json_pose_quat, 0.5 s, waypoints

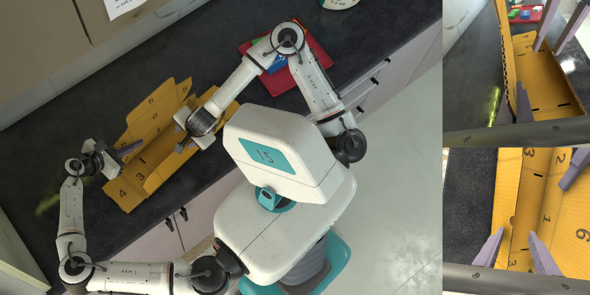R 444 -26 74, 34 1 -94, 94 3 34, 50. L 533 91 75, 2 -82 -57, -100 -2 0, 3. Base. Camera -130 371 1619, 28 -27 -92, -70 -71 0
{"right": {"position": [0.444, -0.026, 0.074], "rotation": [0.119, 0.686, 0.707, 0.125], "gripper": 0.050}, "left": {"position": [0.533, 0.091, 0.075], "rotation": [0.323, 0.633, -0.620, 0.333], "gripper": 0.003}, "base": [0.000, 0.000, 0.000]}

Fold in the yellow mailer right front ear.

{"right": {"position": [0.386, -0.075, 0.100], "rotation": [-0.014, 0.453, 0.863, 0.222], "gripper": 0.000}, "left": {"position": [0.530, 0.090, 0.074], "rotation": [0.324, 0.631, -0.624, 0.328], "gripper": 0.000}}
